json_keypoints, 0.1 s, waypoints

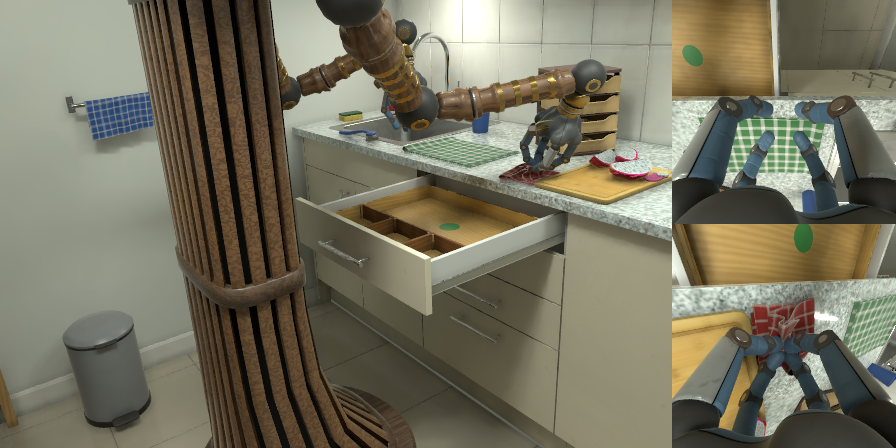R 733 -130 952, 0 50 -87, 71 61 35, 9, tips 0 -15 174, 12 0 172, 0 13 173, -11 0 172. L 638 315 1028, 0 0 -100, -71 71 0, 50, tips 0 35 179, 35 0 179, 0 -35 179, -34 0 179. Base. Camera -528 -1169 1413, 47 81 -35, 84 -53 -8
{"right": {"points": [732.7, -189.1, 1056.5, 722.9, -138.4, 947.3, 743.1, -120.9, 957.4], "thumb": [0.0, -15.1, 174.0], "index": [12.0, 0.2, 172.4], "middle": [0.1, 13.2, 172.7], "ring": [-11.3, -0.3, 172.0]}, "left": {"points": [638.4, 315.0, 1148.4, 613.8, 339.1, 1028.3, 662.9, 289.9, 1028.5], "thumb": [0.0, 34.5, 179.2], "index": [34.6, 0.2, 179.0], "middle": [0.1, -34.6, 179.0], "ring": [-34.3, 0.1, 178.8]}, "base": [0.0, 0.0, 0.000]}

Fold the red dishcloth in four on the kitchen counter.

{"right": {"points": [732.5, -188.9, 1056.3, 725.8, -135.8, 948.4, 740.0, -123.6, 955.4], "thumb": [0.0, 3.8, 160.7], "index": [-15.9, 0.1, 151.3], "middle": [0.3, -13.8, 153.1], "ring": [14.7, -0.2, 151.7]}, "left": {"points": [636.0, 315.4, 1147.9, 613.1, 338.9, 1027.3, 662.2, 289.7, 1028.5], "thumb": [0.0, 34.6, 179.2], "index": [34.7, 0.2, 178.9], "middle": [0.1, -34.7, 179.0], "ring": [-34.4, 0.1, 178.7]}, "base": [-0.2, 0.3, 0.000]}
